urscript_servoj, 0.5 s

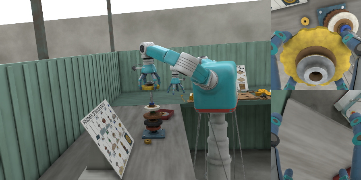R joints 70 85 -65 120 95 -84 -38, 394 -351 915, 1 0 -100, 1 100 0, 126, tips 0 -73 123, 73 0 123, 0 72 123, -72 0 123. L joints 108 109 -79 117 -62 105 -5, 314 442 1104, 0 0 -100, 78 -62 0, 100, tips 0 57 124, 57 0 123, 0 -56 123, -56 0 123. Torso joints 387. Base. Camera -199 1695 1324, 43 -89 -17, -90 -42 -7
servoj([1.2196, 1.4854, -1.1390, 2.0987, 1.6588, -1.4578, -0.6706]) # right
rq_move(0) # right
set_thumb([0.000, -0.073, 0.123]) # right
set_index([0.073, 0.000, 0.123]) # right
set_middle([0.000, 0.072, 0.123]) # right
set_ring([-0.072, 0.000, 0.123]) # right
servoj([1.8899, 1.9070, -1.3824, 2.0351, -1.0812, 1.8341, -0.0956]) # left
rq_move(54) # left
set_thumb([0.000, 0.057, 0.124]) # left
set_index([0.057, 0.000, 0.123]) # left
set_middle([0.000, -0.056, 0.123]) # left
set_ring([-0.056, 0.000, 0.123]) # left
set_torso([0.387])
set_base([0.000, 0.000, 0.0000])

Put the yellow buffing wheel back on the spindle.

servoj([1.2220, 1.4865, -1.1375, 2.0993, 1.6616, -1.4601, -0.6704]) # right
set_index([0.072, 0.000, 0.123]) # right
servoj([1.9808, 1.6918, -1.4571, 2.0744, -1.0446, 1.7390, 0.0639]) # left
rq_move(84) # left
set_thumb([0.000, 0.028, 0.122]) # left
set_index([0.009, 0.002, 0.113]) # left
set_middle([-0.001, -0.008, 0.113]) # left
set_ring([-0.007, 0.001, 0.112]) # left
set_torso([0.386])
set_base([0.000, 0.000, 0.0007])
